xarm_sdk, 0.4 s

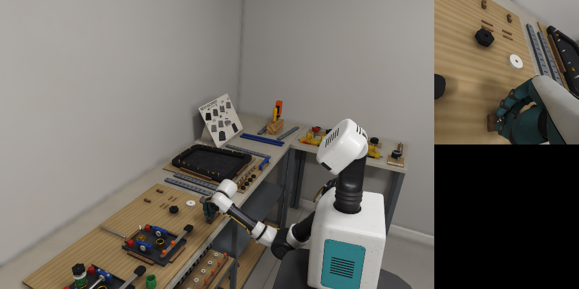R 551 -337 842, 0 0 -100, 82 -58 0, 2, tips 15 38 124, 24 57 126, 6 53 125, -10 40 64, -21 39 58. Base. Camera 57 801 1773, 35 -84 -42, -92 -39 2
arm.set_servo_cartesian([550.7, -336.8, 841.7, -179.8, 0.2, 54.6])
arm.set_gripper_position(20)
arm.move_thumb(15.1, 37.7, 124.3)
arm.move_index(24.0, 57.0, 125.7)
arm.move_middle(6.5, 52.8, 125.3)
arm.move_ring(-9.9, 40.4, 64.0)
arm.move_little(-21.5, 39.4, 57.9)
base.move(0.0, 0.0, 0.0)

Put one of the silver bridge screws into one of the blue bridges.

arm.set_servo_cartesian([550.5, -336.2, 844.8, -179.8, 0.2, 54.6])
arm.set_gripper_position(3)
arm.move_thumb(15.2, 44.1, 122.6)
arm.move_index(22.9, 51.8, 124.5)
arm.move_middle(6.5, 49.8, 124.3)
arm.move_ring(-9.9, 40.4, 61.0)
arm.move_little(-20.9, 40.1, 54.4)
base.move(0.1, -0.1, 0.0)
